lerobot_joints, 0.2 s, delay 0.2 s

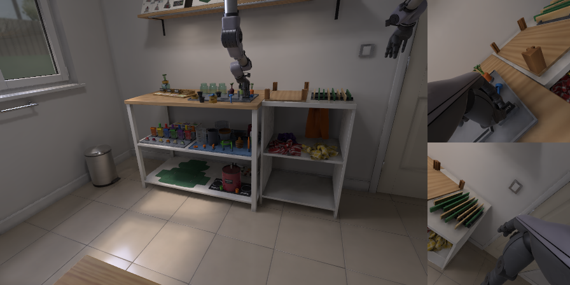R joints -42 67 107 27 -23 42, 354 -517 1130, 0 0 -100, 100 0 0, 96, tips 15 -12 123, 26 105 124, 5 106 125, -16 106 122, -40 102 103. L joints -4 1 70 13 -26 -16, 424 264 908, 6 -1 -100, -99 13 -6, 1, tips 15 -37 124, 21 -53 126, 5 -53 125, -11 -40 66, -27 -38 59. Torso joints 783. Base. Camera -1141 -173 1206, 85 38 -37, 39 -92 -6
{"right_j1.pos": -41.7, "right_j2.pos": 67.1, "right_j3.pos": 106.6, "right_j4.pos": 27.2, "right_j5.pos": -23.4, "right_j6.pos": 41.5, "right_grip.pos": 100, "right_thumb_x.pos": 15.0, "right_thumb_y.pos": -12.0, "right_thumb_z.pos": 123.1, "right_index_x.pos": 25.9, "right_index_y.pos": 105.4, "right_index_z.pos": 124.4, "right_middle_x.pos": 5.0, "right_middle_y.pos": 106.3, "right_middle_z.pos": 125.3, "right_ring_x.pos": -16.1, "right_ring_y.pos": 106.2, "right_ring_z.pos": 121.7, "right_little_x.pos": -39.7, "right_little_y.pos": 102.0, "right_little_z.pos": 103.2, "left_j1.pos": -4.0, "left_j2.pos": 1.1, "left_j3.pos": 70.1, "left_j4.pos": 12.7, "left_j5.pos": -26.3, "left_j6.pos": -16.4, "left_grip.pos": 1, "left_thumb_x.pos": 15.2, "left_thumb_y.pos": -36.8, "left_thumb_z.pos": 124.1, "left_index_x.pos": 20.9, "left_index_y.pos": -53.1, "left_index_z.pos": 125.6, "left_middle_x.pos": 5.0, "left_middle_y.pos": -52.5, "left_middle_z.pos": 124.5, "left_ring_x.pos": -11.3, "left_ring_y.pos": -39.9, "left_ring_z.pos": 65.7, "left_little_x.pos": -27.1, "left_little_y.pos": -37.6, "left_little_z.pos": 58.9, "t1.pos": 783.4, "forward.pos": 0.0, "left.pos": 0.0, "turn_left.pos": 0.0}

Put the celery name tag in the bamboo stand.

{"right_j1.pos": -41.7, "right_j2.pos": 67.2, "right_j3.pos": 106.6, "right_j4.pos": 27.1, "right_j5.pos": -23.4, "right_j6.pos": 41.5, "right_grip.pos": 100, "right_thumb_x.pos": 15.0, "right_thumb_y.pos": -12.0, "right_thumb_z.pos": 123.1, "right_index_x.pos": 25.9, "right_index_y.pos": 105.4, "right_index_z.pos": 124.4, "right_middle_x.pos": 5.0, "right_middle_y.pos": 106.3, "right_middle_z.pos": 125.3, "right_ring_x.pos": -16.1, "right_ring_y.pos": 106.2, "right_ring_z.pos": 121.8, "right_little_x.pos": -39.7, "right_little_y.pos": 102.0, "right_little_z.pos": 103.2, "left_j1.pos": -6.0, "left_j2.pos": 1.3, "left_j3.pos": 75.8, "left_j4.pos": 11.4, "left_j5.pos": -30.0, "left_j6.pos": -14.8, "left_grip.pos": 0, "left_thumb_x.pos": 16.2, "left_thumb_y.pos": -50.8, "left_thumb_z.pos": 119.1, "left_index_x.pos": 19.9, "left_index_y.pos": -45.2, "left_index_z.pos": 122.6, "left_middle_x.pos": 5.0, "left_middle_y.pos": -47.1, "left_middle_z.pos": 122.3, "left_ring_x.pos": -11.3, "left_ring_y.pos": -39.9, "left_ring_z.pos": 60.4, "left_little_x.pos": -27.1, "left_little_y.pos": -37.6, "left_little_z.pos": 54.6, "t1.pos": 783.5, "forward.pos": 0.0, "left.pos": 0.1, "turn_left.pos": 0.0}
